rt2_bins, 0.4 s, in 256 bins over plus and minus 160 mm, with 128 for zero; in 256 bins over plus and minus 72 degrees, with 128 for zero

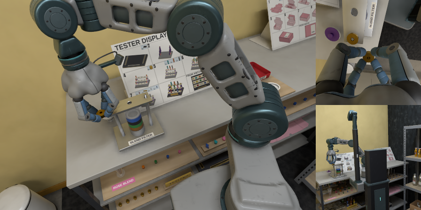R 351 338 205, 0 0 -100, -89 45 0, 23, tips 0 -21 156, 21 0 156, 0 21 156, -21 0 156. Base. Camera -35 208 553, 72 -7 -69, -20 -97 -11

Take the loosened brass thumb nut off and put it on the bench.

0 113 158 95 128 128 100 242 128 128 128 128 128 128 128 128 128 128 128 128 128 128 128
